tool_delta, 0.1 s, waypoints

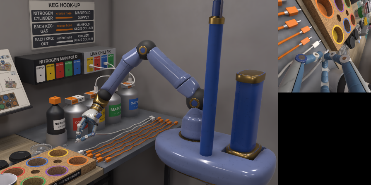R -268 632 1509, -41 70 -58, -91 -36 22, 8, tips 0 -14 146, 5 3 142, -13 8 146. Base. Camera 702, 1 26 97, 100 -2 0

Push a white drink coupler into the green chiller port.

R502500492500500500492t500514493i494496496m515485489 B500500500
